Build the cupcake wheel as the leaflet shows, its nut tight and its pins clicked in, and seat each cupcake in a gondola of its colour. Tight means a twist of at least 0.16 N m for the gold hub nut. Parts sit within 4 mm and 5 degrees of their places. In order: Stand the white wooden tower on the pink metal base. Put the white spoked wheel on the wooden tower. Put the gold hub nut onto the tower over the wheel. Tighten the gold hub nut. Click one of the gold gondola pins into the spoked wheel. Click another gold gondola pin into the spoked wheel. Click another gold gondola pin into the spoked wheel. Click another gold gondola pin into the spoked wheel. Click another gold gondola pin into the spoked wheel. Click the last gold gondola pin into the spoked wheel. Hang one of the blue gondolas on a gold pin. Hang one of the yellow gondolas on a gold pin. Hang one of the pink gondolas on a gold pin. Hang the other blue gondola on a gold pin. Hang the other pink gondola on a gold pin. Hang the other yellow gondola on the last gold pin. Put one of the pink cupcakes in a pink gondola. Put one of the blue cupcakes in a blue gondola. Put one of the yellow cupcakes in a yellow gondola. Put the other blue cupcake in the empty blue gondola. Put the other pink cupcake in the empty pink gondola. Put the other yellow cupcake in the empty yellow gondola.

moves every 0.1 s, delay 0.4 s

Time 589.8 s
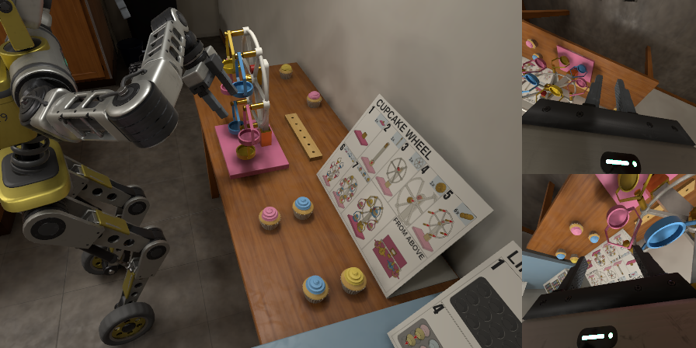C545 R482624429553585494524491597082e453583360 L399602525530594484468526591024e324579565

R512540470496512494500
R511544477494512493500e504508503
R508545486492512492500e516502518
R505543496490511492500
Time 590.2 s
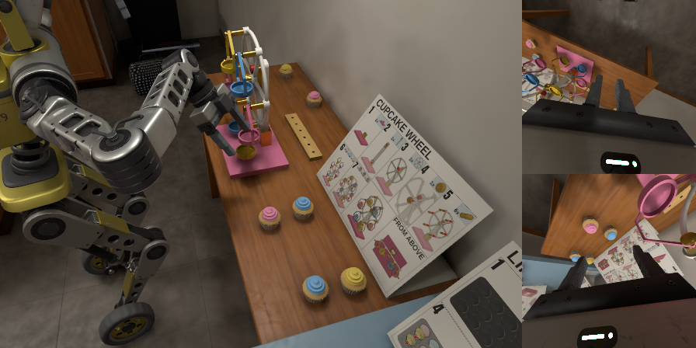C545 R489640412556582485539490592082e447594349 L399602525530594484468526591024e324579565

R504540501490510493500
R505536501491509493500
R506530499493507494500
R507524497495504496500
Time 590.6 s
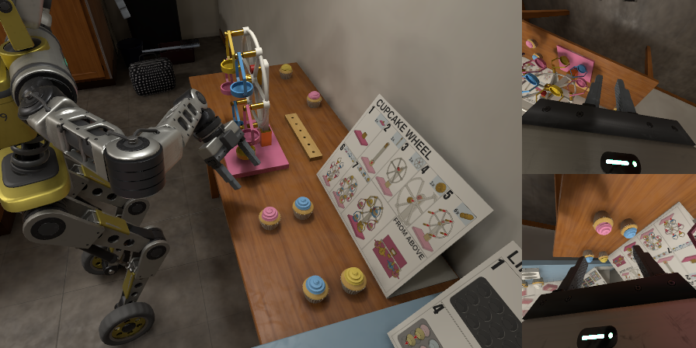C545 R492659406560572465554495584082e453597356 L399602525530594484468526591024e324579565

R506517496497503498500e506505514
R505510497e503500507
R503504498e500501500
hold
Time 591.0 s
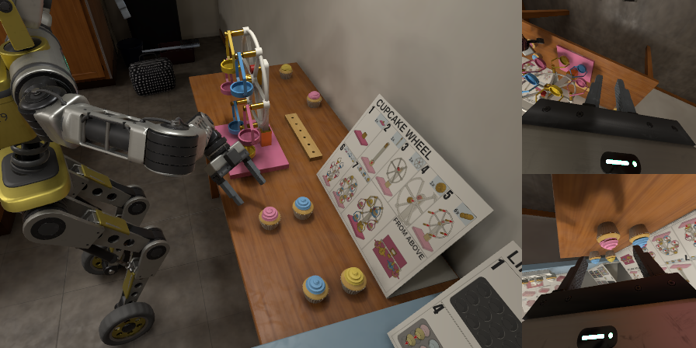C545 R495673405562562451563499578082e461602370 L399602525530594484468526591024e324579565

R501501499
R501500500
hold
hold
